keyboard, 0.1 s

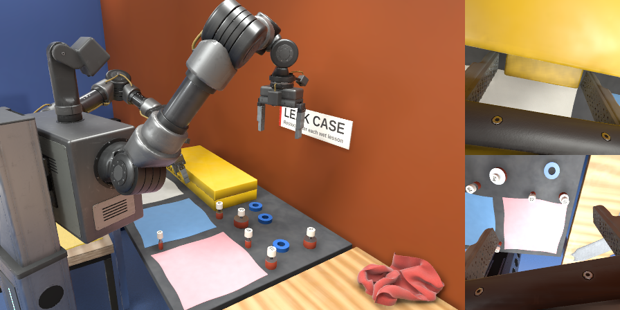R 134 247 896, 0 100 0, 78 0 -63, 110. L -215 572 1311, 27 95 16, 52 0 -85, 96. Base. Camera 1427, 0 34 94, 100 -1 0

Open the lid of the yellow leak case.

L> r1 x7
